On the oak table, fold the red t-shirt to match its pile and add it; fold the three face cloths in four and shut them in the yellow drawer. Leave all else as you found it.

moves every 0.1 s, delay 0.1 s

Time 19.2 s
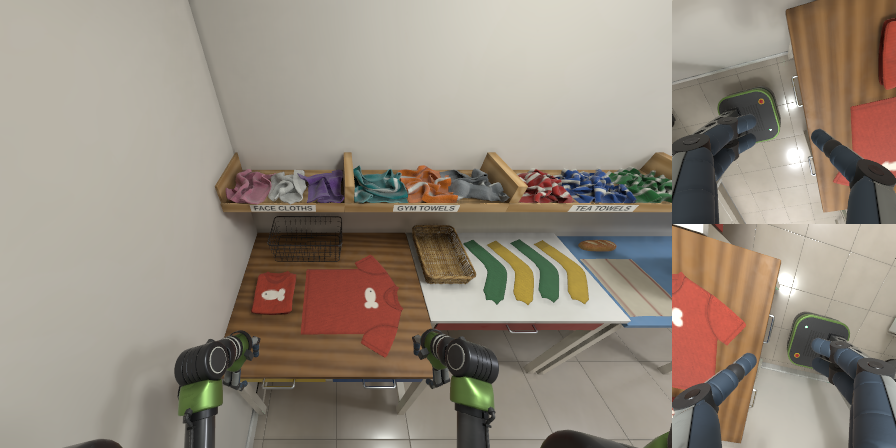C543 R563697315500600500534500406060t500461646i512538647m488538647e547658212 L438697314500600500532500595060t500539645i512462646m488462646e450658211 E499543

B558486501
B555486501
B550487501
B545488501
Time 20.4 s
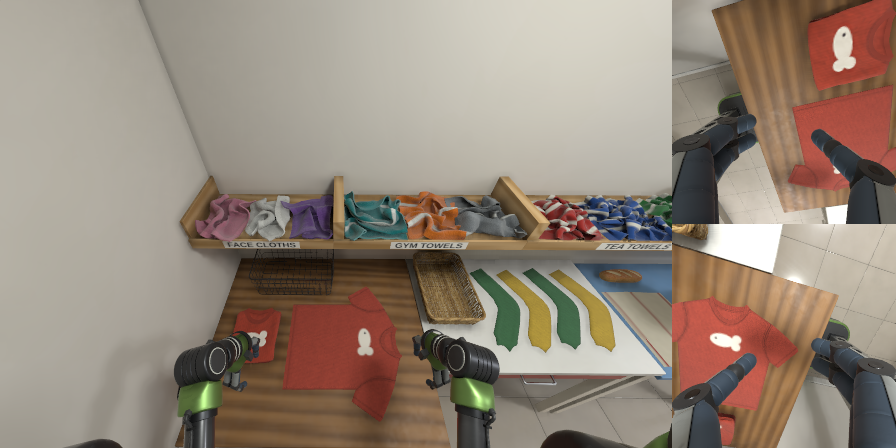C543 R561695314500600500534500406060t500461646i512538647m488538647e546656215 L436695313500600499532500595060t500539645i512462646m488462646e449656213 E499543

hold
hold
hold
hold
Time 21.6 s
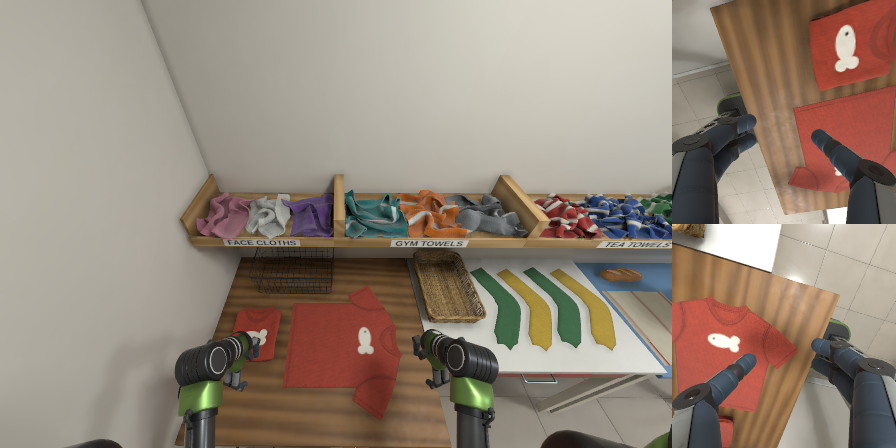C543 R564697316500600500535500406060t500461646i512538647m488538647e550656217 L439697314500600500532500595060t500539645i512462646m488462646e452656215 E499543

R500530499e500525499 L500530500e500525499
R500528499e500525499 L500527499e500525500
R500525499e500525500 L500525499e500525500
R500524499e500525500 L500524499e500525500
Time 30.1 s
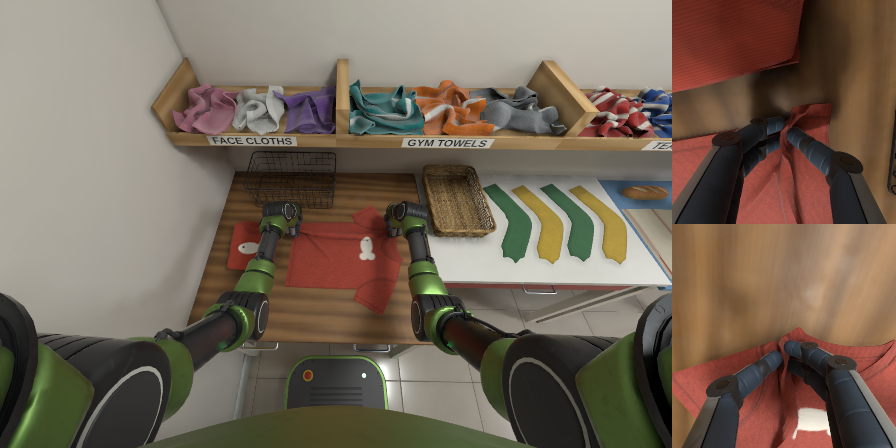C557 R556723384500600501527501404003t500489646i512508647m488509647e557649282 L460723384500600500533500594002t500512646i512492647m488492647e447648284 E500557

Rt500502499i500493499 Lt500481491i500513493m500514493
Rt500508497i500494497m500493497 Lt500471483i500521488m500523488
Rt500519491i500486493m500484493 Lt500469480i500524486m500525486
Rt500529482i500478487m500476487 Lt500469481
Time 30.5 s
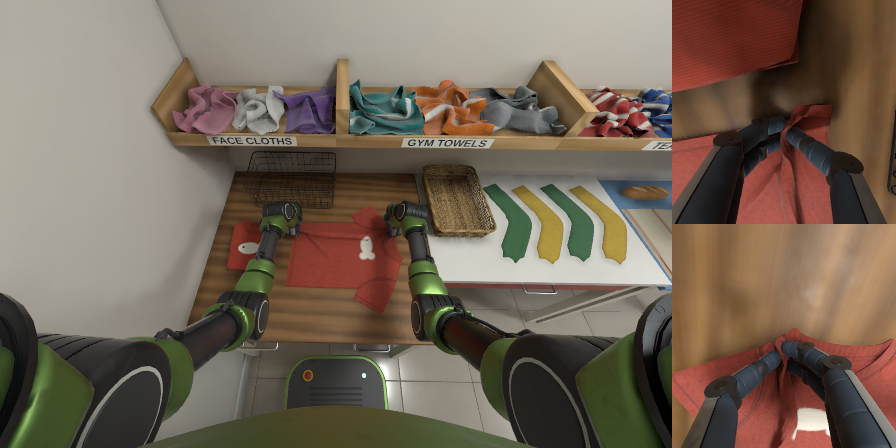C557 R556723384500600500527500404002t500488646i512505647m488508647e557649282 L460723385500600500533500594000t500511645i512494646m488493646e448648284 E500557

Rt500531480i500476486m500475486
Lt500470482i500523487
Rt500530481
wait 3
R500498498 L499499498
R500494498500500500500 L499494498
R500486498 L499486498501500500500
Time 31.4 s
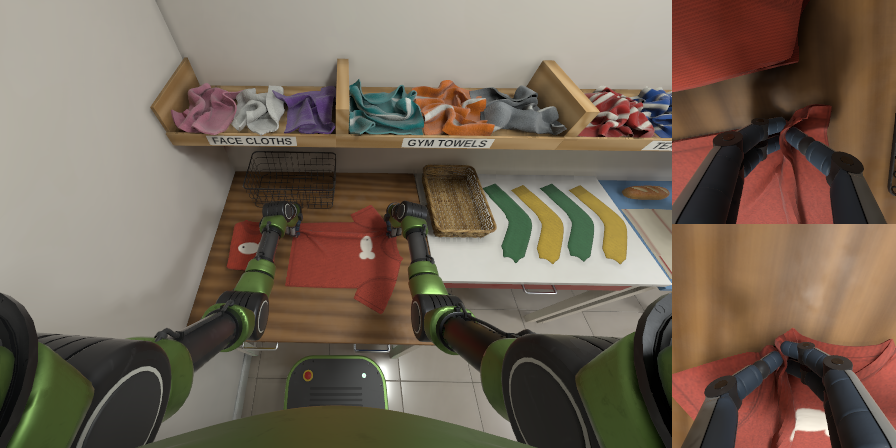C557 R556723383500600500527500404000t500490645i512505646m488506646e557649282 L460723384500600500533500594000t500510645i512494646m488493646e447648284 E500557

R500479498501500500500 L499479498
R500473498502500500500t500529482 L499473498502500500500
R501471498 L499471498
R501470498502500500500 L499469498502500500500
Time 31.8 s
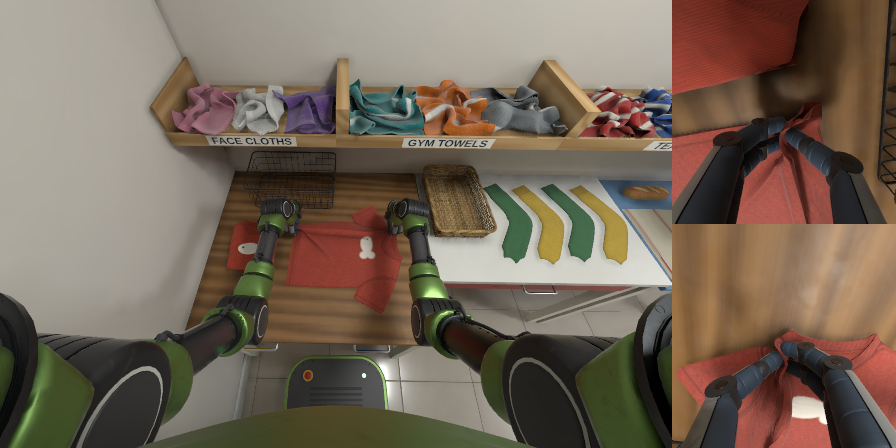C558 R555716381500600501526501404000t500490645i512505646m488506646e555649278 L459716383500600501534499594000t500510645i512494646m488494646e446648280 E500557

R501470498502500500500 L500470499502500500500
R500470498503500500500 L500470498503500500500
R500469498505500500500 L500470498505500500500
R500469498506500500500 L499469498506500500500
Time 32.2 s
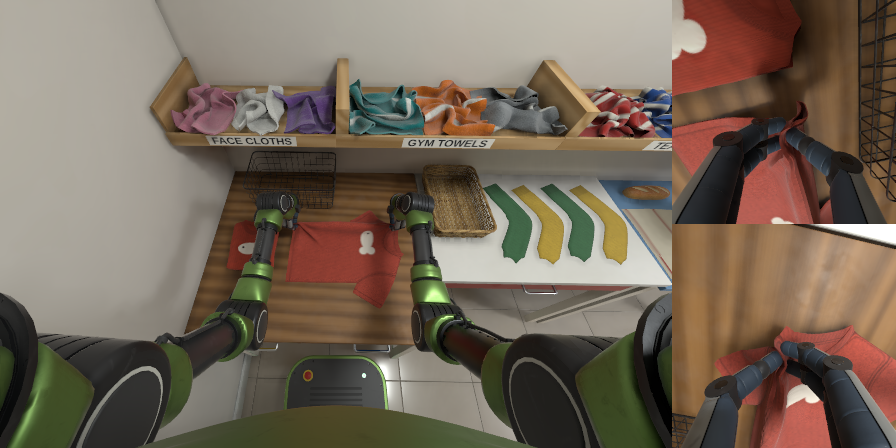C558 R555705381500600504526504404000t500490645i512505646m488506646e555650275 L459706383500600504534496594000t500510645i512494646m488494646e446649278 E500557

R500469497506500500500 L499469498506500500500
R501469498506500500500 L499470497506500500500m500524487
R501470498506500500500 L499470498506500500500
R501472497506500500500 L500472498506500500500
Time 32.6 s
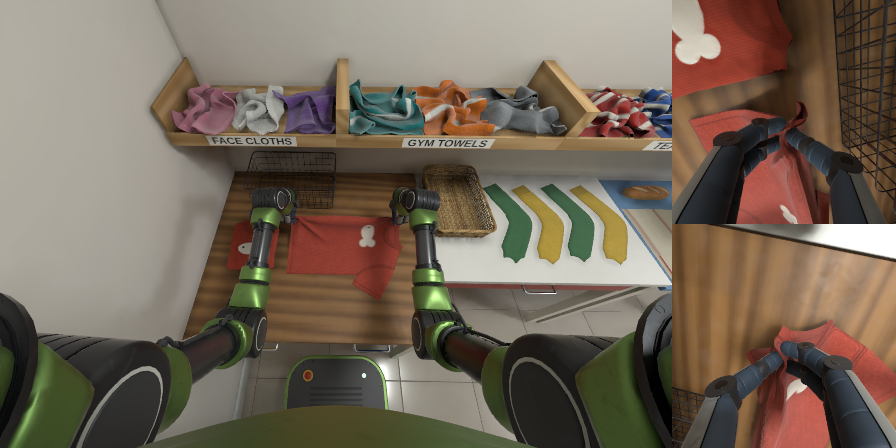C558 R555695381500599511526511404000t500490645i512505646m488506646e555651272 L459695383500599511534489593000t500510645i512494646m488494646e445651274 E500557

R500475497506500500500 L500475498506500500500
R500479498505500500500 L500480498505500500500
R500484498 L499484498
R500491499502500499500 L499490499502500500500
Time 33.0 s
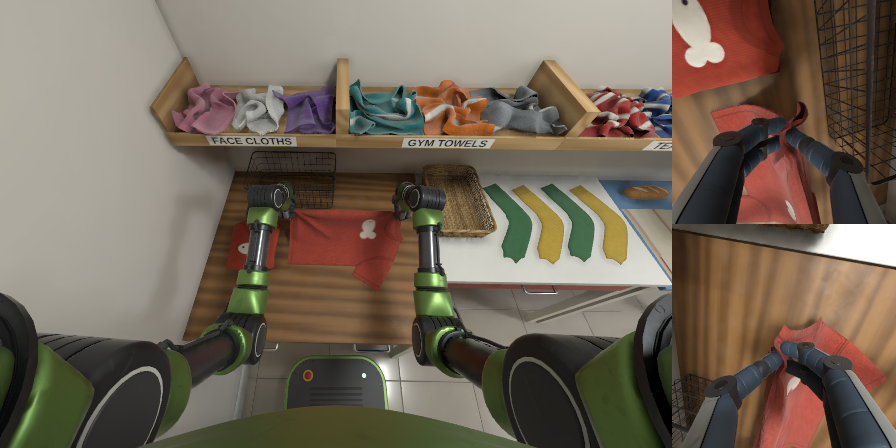C558 R556686381500598518526518405000t500490645i512505646m488506646e555652269 L459686383500598518534483592000t500510645i512494646m488494646e445651272 E500557

R500496499
hold
hold
hold
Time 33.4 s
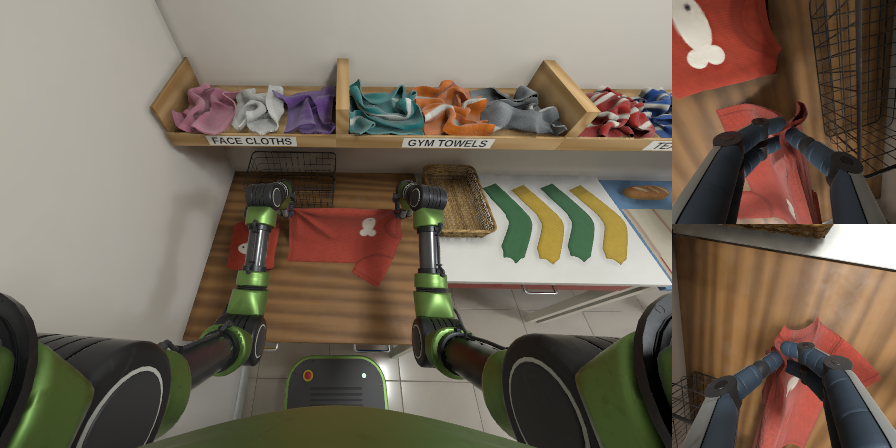C558 R556683381501598520527519405000t500490645i512505646m488506646e555652269 L458684383500598520534481592000t500510645i512494646m488494646e445652271 E500557

hold
hold
R500499498 L500499498
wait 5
R500495499501500500500 L500495499501500500500
R500489499503500500500 L500490498503500500500
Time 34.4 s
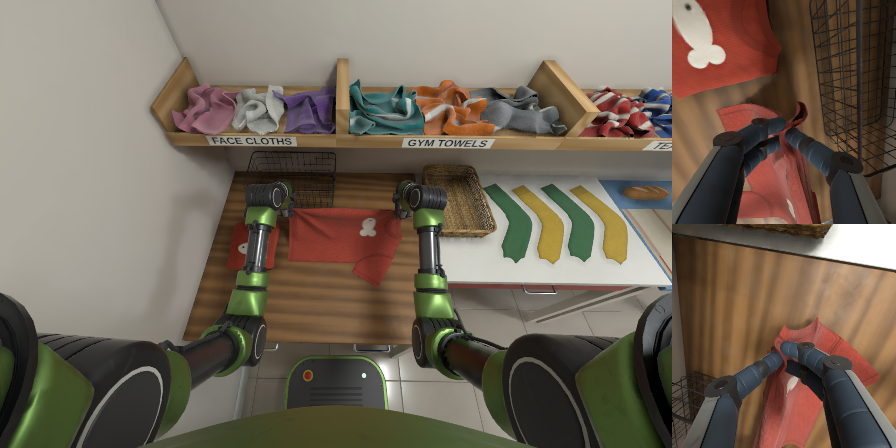C558 R556683380501598520527519405000t500490645i512505646m488506646e555652268 L458683383500598520534481592000t500510645i512494646m488494646e445652271 E500557

R500482498505500500500 L500483498505500500500
R500477497506500500500 L499477498506500500500
R500473497508500500500 L499472498508500500500
R500470497509500500500 L499469498509500500500
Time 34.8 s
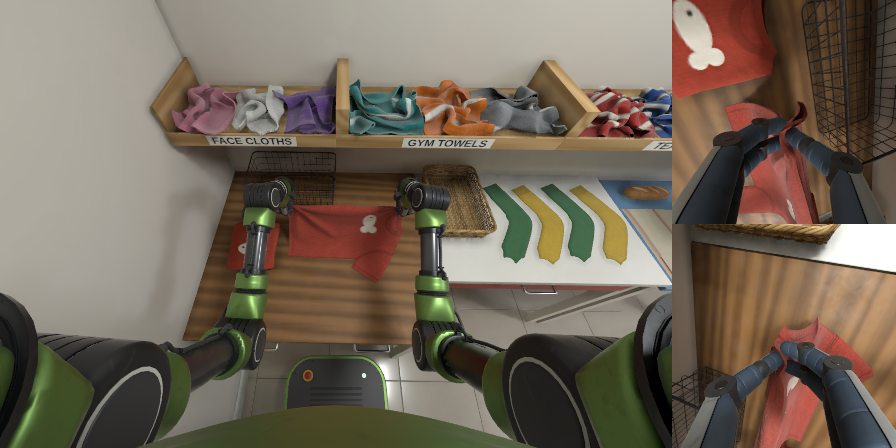C558 R556677380501597526527524407000t500490645i512505646m488506646e555652267 L458677382501597525534476591000t500510645i512494646m488494646e445652269 E500557

R500469498509500500500 L500468498509500500500
R500468498509500500500 L500468498509500500500
R500468498509500500500 L500468498509500500500
R500468497509500500500 L500468498509500499500
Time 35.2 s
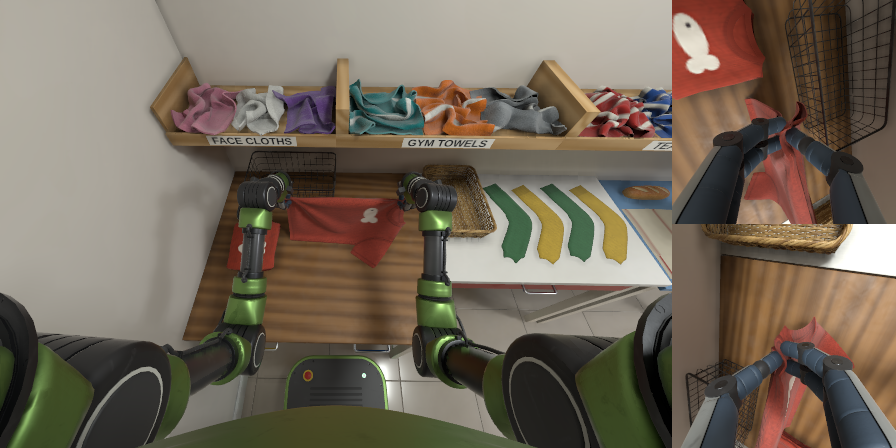C558 R556666380501593536527534410000t500490645i512505646m488506646e555653264 L458666382501593536534466588000t500510645i512494646m488494646e445653267 E500557

R500467497509500500500 L500468498509500499500
R500467498508500500500 L499468497508500500500
R500467498508500500500 L499468497508500500500
R500468498507500500500 L500468498507500500500
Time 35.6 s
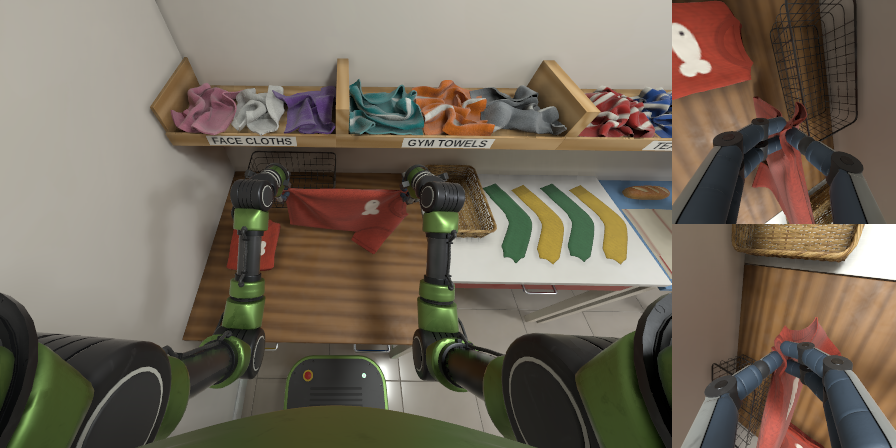C558 R556655380501589545527544414000t500490645i512505646m488506646e555653263 L458655382501589545534457583000t500510645i512494646m488494646e445653266 E500557

R500468498507500500500 L500468498507500500500
R500468498507500500500 L500468498507500500500
R500470498507500500500 L500470498507500500500
R500473498506500500500 L500473498506500500500
